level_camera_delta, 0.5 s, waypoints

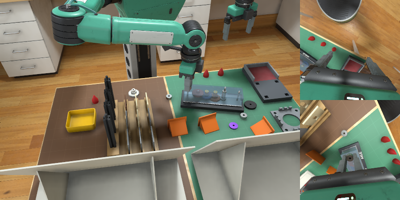R 115 596 710, 0 100 0, 35 0 93, 21. L 339 520 944, 0 100 0, 90 0 43, 110. Camera 673, -3 68 73, 100 5 0

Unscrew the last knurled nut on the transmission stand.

R500500499500500500527 L500500500500500500500
